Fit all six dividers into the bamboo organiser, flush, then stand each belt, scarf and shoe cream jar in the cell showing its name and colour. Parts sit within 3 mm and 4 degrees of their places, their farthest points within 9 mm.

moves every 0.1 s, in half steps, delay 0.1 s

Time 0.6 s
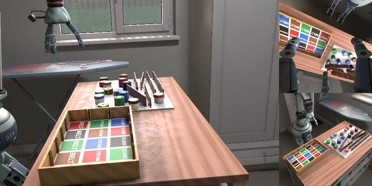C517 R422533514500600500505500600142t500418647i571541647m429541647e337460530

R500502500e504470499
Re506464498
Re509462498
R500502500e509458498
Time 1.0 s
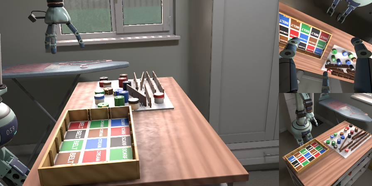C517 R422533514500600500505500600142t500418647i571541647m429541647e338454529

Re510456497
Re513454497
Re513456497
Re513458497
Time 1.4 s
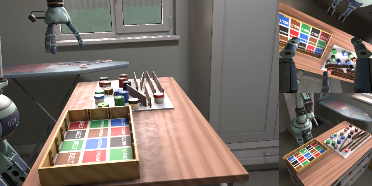C517 R422533514500600500505500600142t500418647i571541647m429541647e340445529

R500500500e513462497
Re513466497
R500500500e510474497
R500498500e506482498
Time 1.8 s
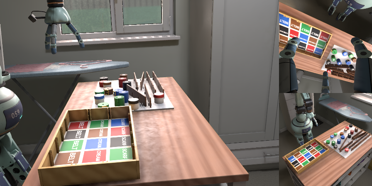C517 R422533514500600500505500600142t500418647i571541647m429541647e343436528

Re504490499
hold
hold
R500498500
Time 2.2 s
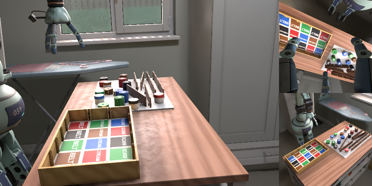C517 R422533514500600500505500600142t500418647i571541647m429541647e345433528

hold
hold
hold
B502503501
B506509504
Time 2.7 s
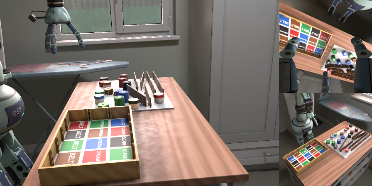C517 R422533515500600500505500600142t500418647i571541647m429541647e344433528

B510515506
B513520509
B516525511
B518530513
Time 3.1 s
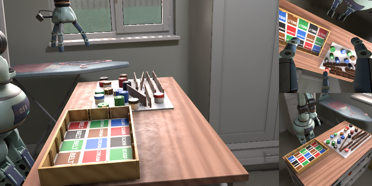C517 R428533523500600500503500600142t500418647i571541647m429541647e348433534

B520533514
B522534514
B522535515
B522535515
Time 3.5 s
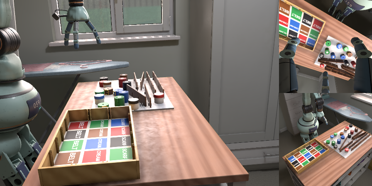C517 R437533541500600500499500600142t500418647i571541647m429541647e358433548

B521533514
B520532513
B518529512
B515524511
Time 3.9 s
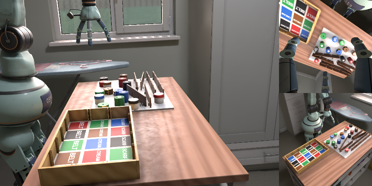C517 R446533560500600500495500600142t500418647i571541647m429541647e367433563

B512519509
B509513506
B505507503
hold
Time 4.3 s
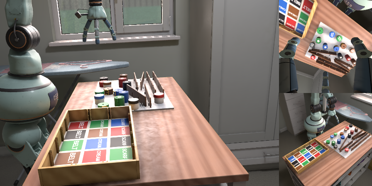C517 R451533570500600500492500600142t500418647i571541647m429541647e372433572

hold
hold
hold
hold
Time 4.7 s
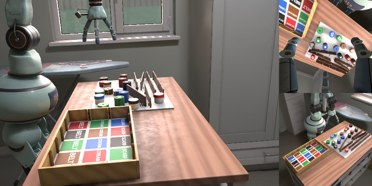C517 R451533569500600500492500600142t500418647i571541647m429541647e372433573

R509508511500502500500t500511500i491495500m509495500
R520518523500506500500t500512500i490494500m510494500
R532532538500516500500t500511500i490495500m510495500
R543540550500526500500t500507499i491495499m509495499
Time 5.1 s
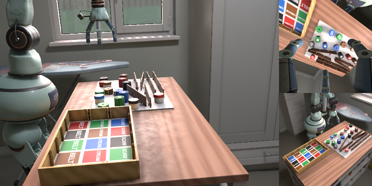C517 R454535573500600500496500600127t500429647i562536647m438536647e375434573

R547544557500532500500t500506500i491495500m509495500
R547546557500536500500t500505500i491494500m509494500
R546546556502536499500t500506500i490494500m510494500
R547544555500536497500t500507500i490494500m510494500
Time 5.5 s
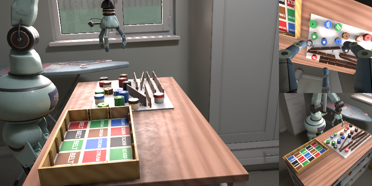C517 R464545585499600500521501598107t500436647i552530647m448530647e389437575

R548544556500538497500t500508500i490494500m510494500
R547544557500538500500t500508500i490494500m510494500
R547544557502538499500t500508500i490494500m510494500
R548544556502536499500t500508500i489494500m511494500
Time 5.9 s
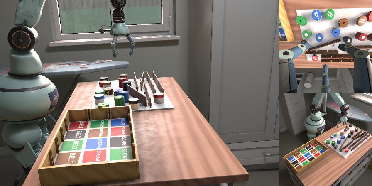C517 R474555597499600499547501588082t500445647i540523647m460523647e403443580

R547544555502536499500t500508500i489494500m511494500
R547546557502538499500t500511500i489494500m511494500
R547546557502538499500t500512500i489494500m511494500
R548546556500538500500t500512500i489494500m511494500
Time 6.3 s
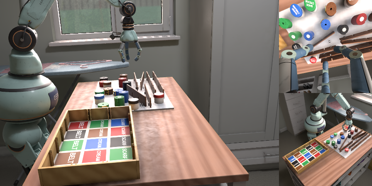C517 R485565610499600500570501571056t500456647i528516647m472516647e416451587

R547544555499536498500t500512500i489494500m511494500
R546544556500536497500t500513500i495497500m505497500
R547544557502538499500t500513500i496497500m505497500
R548544556502538499500t500512500
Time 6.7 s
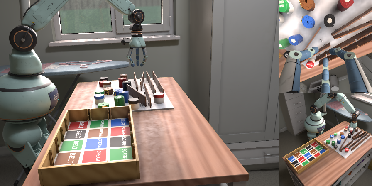C517 R495575622499600499587501549030t500472647i518510647m482510647e427462595

R546544556500536497500t500505498i490494496m510494496
R546546556500536497500t500504499i499499499m501499499
R544548554502534499500t500502500
R542546548502532499500
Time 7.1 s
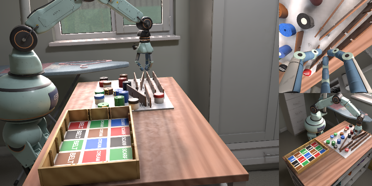C517 R505585634499600499597501523016t500480646i513507645m488507645e436477602

R534544537502522499500
R524538527502510499500
R513530517500504500500
R507520510
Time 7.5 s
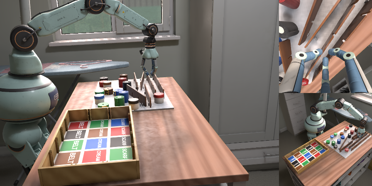C517 R512594642499600500600501509019t500482647i516509646m485508646e442492608

R502512503
R500506500500500497500
hold
hold
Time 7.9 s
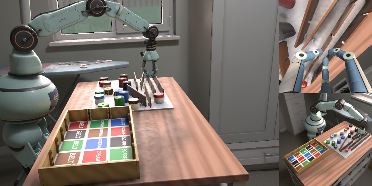C517 R512596642499600500600501509019t500482647i516509646m485508646e443495609

hold
R500506503
R498516507
R498532507502500499500
R497542502
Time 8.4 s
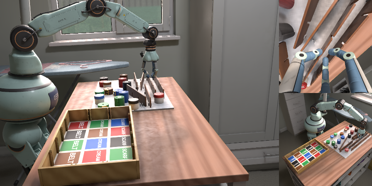C517 R512598643499600500600501509019t500482647i516509646m485508646e443495609

R498538501
R500524500
R500512500
R500504500
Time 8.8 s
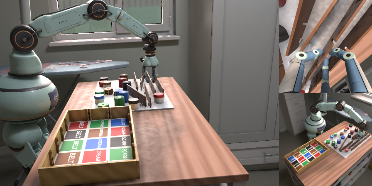C517 R512605644500600500600500509019t500482647i516509646m485508646e444500610

hold
hold
Rt500505500i496498500m503498500
hold
Rt500505500m504498500
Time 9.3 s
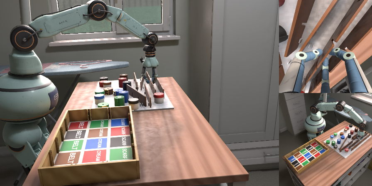C517 R512606644500600500600500509018t500483647i515508646m485508646e444500610

Rt500505500i496498500m504498500
Rt500505500i496498500m504498500
Rt500500499m504498500
Rt500499499i495497500m499500500
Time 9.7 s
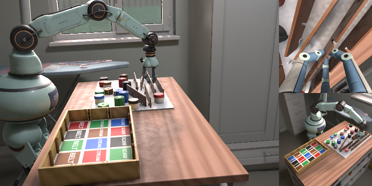C517 R512606644500600500600500509009t500488647i511507647m489507647e444500610

hold
Ri495497500
Ri498498498m502499499
Rt500511495i487492491m514492492
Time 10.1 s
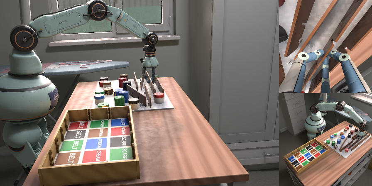C517 R512606644500600500600500509008t500486647i508505648m489507647e444500610

Rt500520489i477486481m524486483
Rt500525484i472483474m528483476
Ri473483476m526484478
Rt500523485
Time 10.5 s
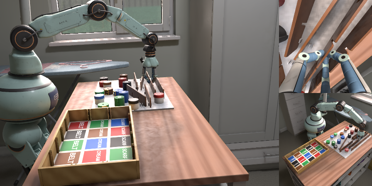C517 R512606644500600500600500509001t500488646i505504645m494504644e444500610

hold
hold
R500482500
R500460500
R500430500
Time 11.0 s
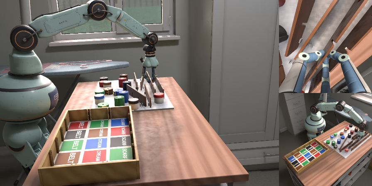C517 R512604644500600500600500509000t500489645i504504645m494504644e444499610

R498412494
R489420463
R481444426
R475466403
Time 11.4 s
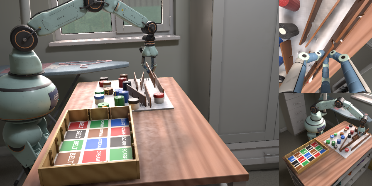C517 R511588641500600500600500509000t500489645i504504645m494504644e440487607

R471486394
R471498394
R473498392
R473498392
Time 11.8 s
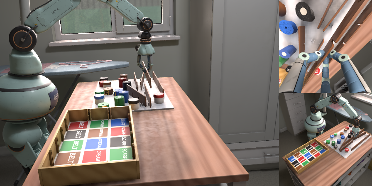C517 R505584618500600501600500509000t500489645i504504645m494504644e436473595

R473498392
R473498392
R472498395
R471500394
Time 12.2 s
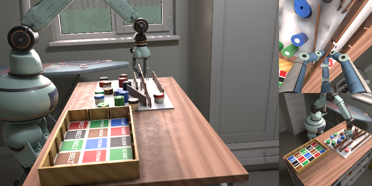C517 R499584595500600501600500509000t500489645i504504645m494504644e432465583

R473498392
R473498392
R471498394
R471500394
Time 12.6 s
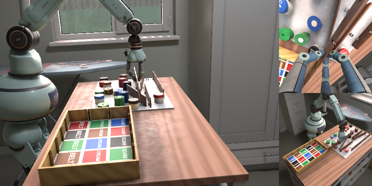C517 R492583571500600501600500509000t500489645i504504645m494504644e429461572

R474498394
R474498394
R473500392
R471500394
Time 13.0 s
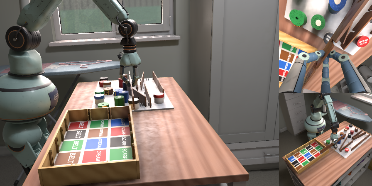C517 R486583548500600501600500509000t500489645i504504645m494504644e426459561

R471498394
R474498394
R474500394
R474500394
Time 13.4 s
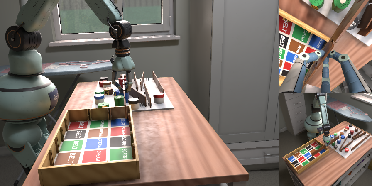C517 R480583524500600501600500509000t500489645i504504645m494504644e423459550

R473498392
R473498392
R472500395
R473502397
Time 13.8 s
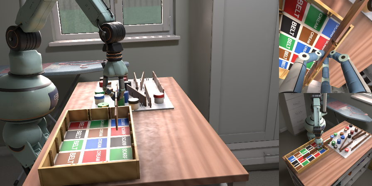C517 R474583501500600501600500509000t500489645i504504645m494504644e421462538

R475504403
R481510419
R486514440
R490516465
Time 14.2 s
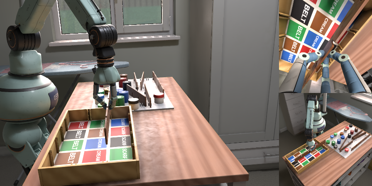C517 R469584480500600501600500509000t500489645i504504645m494504644e419467527

R494516482
R500512493
hold
R500502500
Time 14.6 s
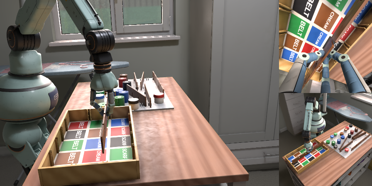C517 R467587475500600501600500509000t500489645i504504645m494504644e419471523

hold
hold
R502508499
R502518496500498503500
R502536496
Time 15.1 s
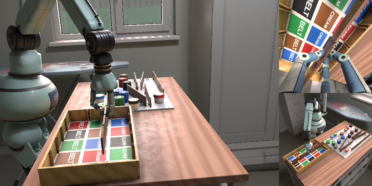C517 R467588475500600500600500509000t500489645i504504645m494504644e420471523

R502546499500500500500
R500546500
R500536500
R500530500
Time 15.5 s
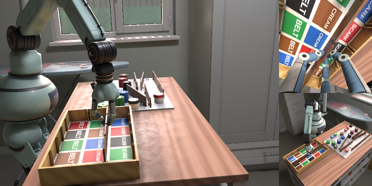C517 R468597474499600501600501509000t500489645i504504645m494504644e422477521

R498526501
R500526500
R500524500
R500522500
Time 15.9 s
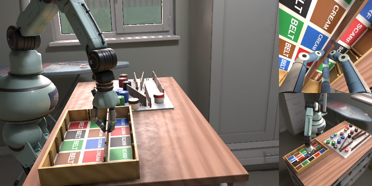C517 R467603474499600500600501509000t500489645i504504645m494504644e424480519

R500516500
R500508500
hold
hold
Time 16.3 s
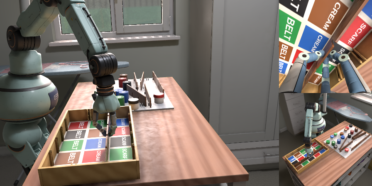C517 R468607474499600500600501509000t500489645i505504645m494504644e425483518

Rt500512494i485491490m514492491
Rt500499500i499500500m501500500
Rt500498500i502501500m498501500
Rt500496500i503502500m497502500
Rt500496499i504502499m496502499
Rt500497500m497501500
Rt500501500
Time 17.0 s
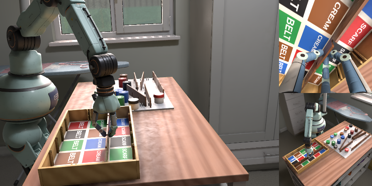C517 R468607474499600500600501509008t500485646i507506645m491506644e425483518

Rt500501501i505502501m497501501
Rt500500501i505502501m497502501
Rt500498500i505502501m496502501
Rt500498500i503501501m497501501
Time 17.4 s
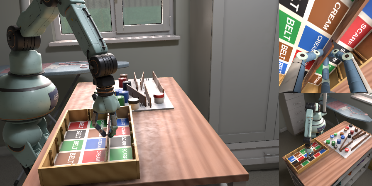C517 R467607474499600500600501509014t500484646i512508646m488507645e425483518

Rm498501501
hold
R500490500i501500500
R500474500
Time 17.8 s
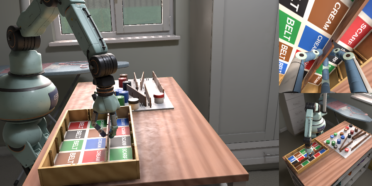C517 R467607474499600500600501509019t500482646i515509647m485509646e425483518

R503454510
R508436527
R516440553
R525464582
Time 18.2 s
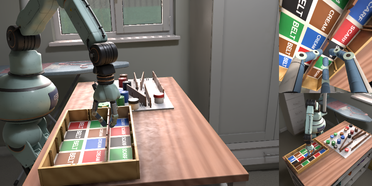C517 R469596478500600500600500509019t500482646i515509646m485509646e423476522

R531484600
R535494604
R533498606
R532500604
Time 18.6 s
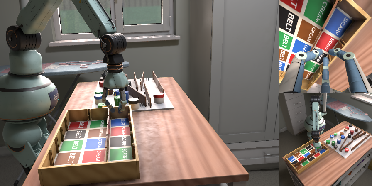C517 R476593500499600500600501509019t500482646i515509646m485509646e425469534

R532500604
R534500603
R532500604
R532498604
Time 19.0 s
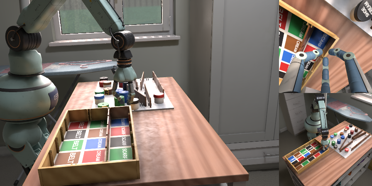C517 R483592522499600500600501509019t500482646i515509646m485509646e429466546

R531498602
R533500601
R534500603
R532500604
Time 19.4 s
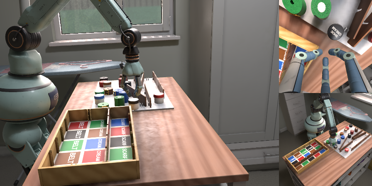C517 R490592545499600500600501509019t500482646i515509646m485509646e432466557

R533500606
R535500604
R534500603
R533500601
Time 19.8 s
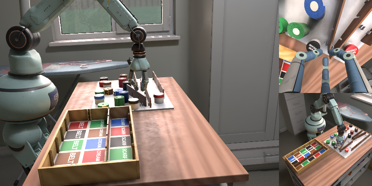C517 R497592568499600500600501509019t500482646i515509646m485509646e435468569

R533498606
R532500604
R532500604
R535500604502500499500
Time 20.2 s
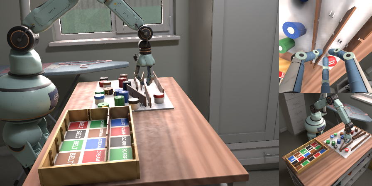C517 R505592591499600500600501509019t500482646i515509646m485509646e439473580

R535500604
R534500603
R534500603
R532500604
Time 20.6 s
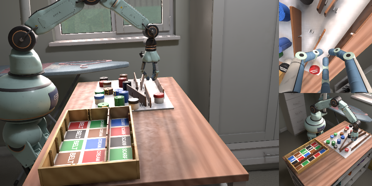C517 R512592614499600500600501509019t500482646i515509646m485509646e442481592

R533500601
R533504598
R529510586
R523514569
